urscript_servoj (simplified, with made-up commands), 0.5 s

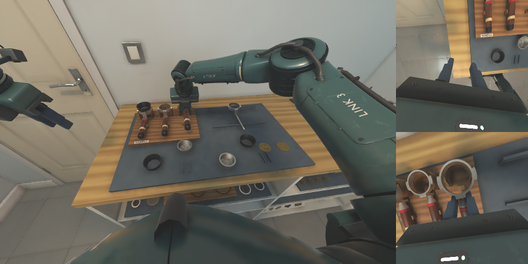R joints 103 5 -117 61 -86 61 59, 639 -28 101, 40 -1 -92, -2 -100 0, 20. L joints 108 74 -86 115 -83 91 24, 429 320 228, 29 -9 -95, -31 -95 0, 39. Torso joints 385. Base. Camera 110 -12 457, 71 -10 -70, -14 -99 0
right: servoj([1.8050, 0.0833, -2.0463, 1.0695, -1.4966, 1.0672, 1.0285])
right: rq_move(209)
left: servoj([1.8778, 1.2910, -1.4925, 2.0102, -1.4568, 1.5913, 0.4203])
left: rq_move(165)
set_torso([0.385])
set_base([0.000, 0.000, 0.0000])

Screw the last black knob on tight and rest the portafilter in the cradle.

right: servoj([1.7459, 0.0402, -2.0574, 0.9992, -1.5059, 1.0533, 1.0122])
right: rq_move(255)
left: servoj([1.8780, 1.2917, -1.4923, 2.0113, -1.4567, 1.5913, 0.4205])
set_base([0.000, 0.000, -0.0002])
